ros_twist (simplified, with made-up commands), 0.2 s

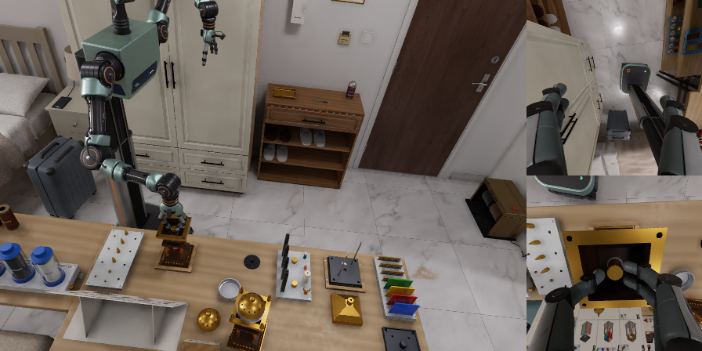R 456 -487 213, 0 -1 -100, 98 19 0, 25, tips 0 -22 146, 12 21 147, -12 20 146. L 314 326 581, 0 0 -100, 0 -100 0, 126, tips 0 75 145, 12 -74 147, -12 -74 147. Base. Camera 938 -1327 1377, -12 73 -67, 97 24 9

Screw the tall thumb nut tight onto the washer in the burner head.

right_twist: {linear: {x: 0.002, y: -0.004, z: 0.000}, angular: {x: 0.00, y: 0.00, z: 1.93}}
right_gripper: {position: 0.025}
right_thumb: {thumb_x: 0.000, thumb_y: 0.000, thumb_z: 0.000}
right_index: {index_x: 0.000, index_y: 0.000, index_z: 0.000}
right_middle: {middle_x: 0.000, middle_y: 0.000, middle_z: 0.000}
left_twist: {linear: {x: 0.000, y: 0.000, z: 0.000}, angular: {x: 0.00, y: 0.00, z: 0.00}}
left_gripper: {position: 0.126}
left_thumb: {thumb_x: 0.000, thumb_y: 0.000, thumb_z: 0.000}
left_index: {index_x: 0.000, index_y: 0.000, index_z: 0.000}
left_middle: {middle_x: 0.000, middle_y: 0.000, middle_z: 0.000}
cmd_vel: {linear: {x: 0.000, y: 0.000}, angular: {z: 0.00}}
